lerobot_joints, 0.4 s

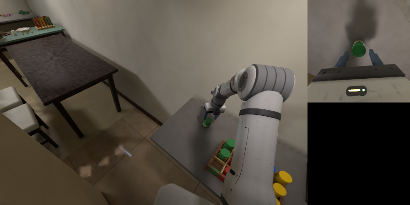R joints -8 46 92 0 42 -19, 646 79 88, 0 0 -100, 45 -89 0, 64. Torso joints 539. Base. Camera -2 185 773, 64 30 -71, 42 -91 0
{"j1.pos": -7.6, "j2.pos": 46.0, "j3.pos": 91.7, "j4.pos": 0.3, "j5.pos": 42.2, "j6.pos": -19.5, "grip.pos": 59, "t1.pos": 539.2, "forward.pos": 0.0, "left.pos": 0.0, "turn_left.pos": 0.0}

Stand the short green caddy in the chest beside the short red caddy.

{"j1.pos": -7.5, "j2.pos": 47.2, "j3.pos": 91.5, "j4.pos": 0.3, "j5.pos": 41.2, "j6.pos": -19.6, "grip.pos": 59, "t1.pos": 539.1, "forward.pos": 0.0, "left.pos": 0.0, "turn_left.pos": 0.0}
